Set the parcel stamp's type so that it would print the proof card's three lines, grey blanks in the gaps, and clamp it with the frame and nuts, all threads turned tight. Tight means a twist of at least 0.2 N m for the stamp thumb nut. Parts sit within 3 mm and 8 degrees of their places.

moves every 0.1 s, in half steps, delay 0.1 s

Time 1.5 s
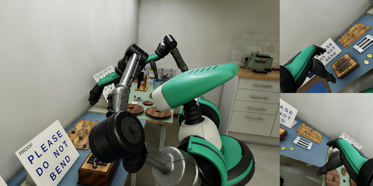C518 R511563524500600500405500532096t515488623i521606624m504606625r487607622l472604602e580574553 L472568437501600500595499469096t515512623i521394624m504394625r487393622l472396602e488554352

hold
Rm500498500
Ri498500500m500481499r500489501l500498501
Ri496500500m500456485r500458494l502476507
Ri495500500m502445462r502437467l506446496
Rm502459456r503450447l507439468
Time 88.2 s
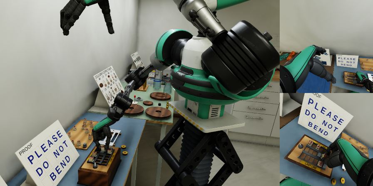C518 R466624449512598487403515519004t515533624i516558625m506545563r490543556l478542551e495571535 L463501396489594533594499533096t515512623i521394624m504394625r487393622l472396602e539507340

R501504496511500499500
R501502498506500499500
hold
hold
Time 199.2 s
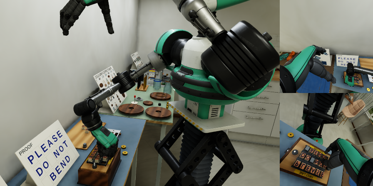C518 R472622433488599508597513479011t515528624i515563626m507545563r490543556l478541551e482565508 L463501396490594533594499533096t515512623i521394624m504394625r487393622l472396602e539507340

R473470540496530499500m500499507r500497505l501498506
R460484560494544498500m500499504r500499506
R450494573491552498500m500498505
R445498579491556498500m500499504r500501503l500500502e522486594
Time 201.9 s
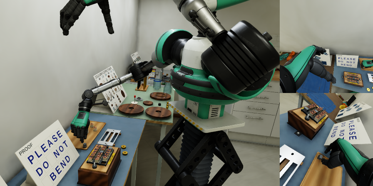C518 R437637484502600501487501401010t515529624i515565626m506543574r490540566l479539559e501561552 L463501396489594533594499533096t515512623i521394624m504394625r487393622l472396602e539507340

R504524498
R502520501
R500514500t500502500i500497500
R500506500t499505500i500494500
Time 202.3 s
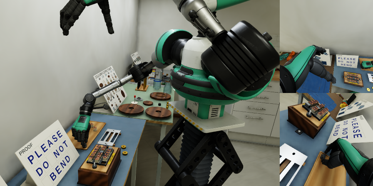C518 R439642484503600501486501401010t515529624i515565626m506543574r490540566l479539559e501562551 L463501396489594533594499533096t515512623i521394624m504394625r487393622l472396602e539507340

hold
Rt500504500i501494500
Rt500501500i500497499
Rt501505498i501493497m500500499r500500499l500500499
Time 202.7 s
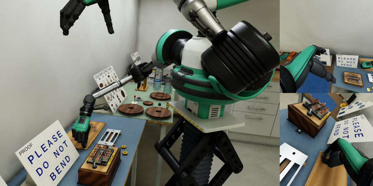C518 R438643484502600501486501401004t515532625i516560626m506543574r490540566l479539559e501563551 L463501396489594533594499533096t515512623i521394624m504394625r487393622l472396602e539507340

Rt501510497i501490496m501500497r500500497l500500497
Rt502512496i502490496
R500498500m500500497r500500497l501500497
R500486500m500500497r500500497l501501498
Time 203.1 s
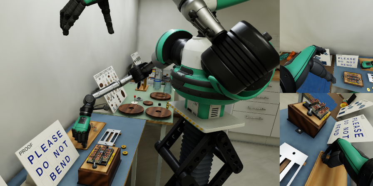C518 R438643484502600501486501401003t515533624i516558625m507543571r490540563l479539557e501563551 L463501396490594533594499533096t515512623i521394624m504394625r487393622l472396602e539507340

R501468498500498500500t501511497m500500497l501501498
R505446494502486501500m500500497r500500497l500500498
R510428485505472504500
R516420470509458505500m500500497r500501497l500500498
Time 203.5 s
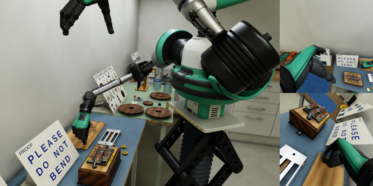C518 R439635483502600502493502400003t515533624i516559625m507544568r490540560l479540554e500559553 L463501396490594533594499533096t515512623i521394624m504394625r487393622l472396602e539507340

R527422453513446503500
R537432437514442501500m500500497l500501498
R542444428514442501500m500501498r499501498
R548464421516442500500
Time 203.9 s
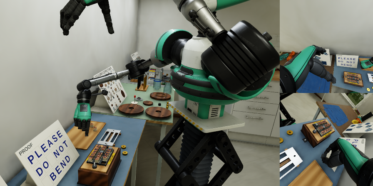C518 R444621474497600509526510404003t515533624i516559625m507544565r490541558l479540552e494557549 L463501396489594533594499533096t515512623i521394624m504394625r487393622l472396602e539507340

R550482415517442498500
R551492413515442497500i501490497m500501499r500502499l500501499
R550498412517444495500
R551500410518444494500
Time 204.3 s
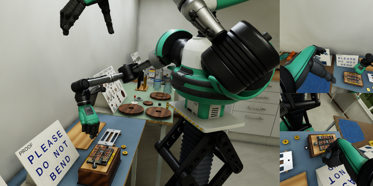C518 R454615457492598518564519426003t515534624i516559625m507545563r490542556l478541551e485561533 L463501396489594533594499533096t515512623i521394624m504394625r487393622l472396602e539507340

R551500413519444495500e470496384
R550500417518448494500
R545500424518452494500
R538504436515460494500
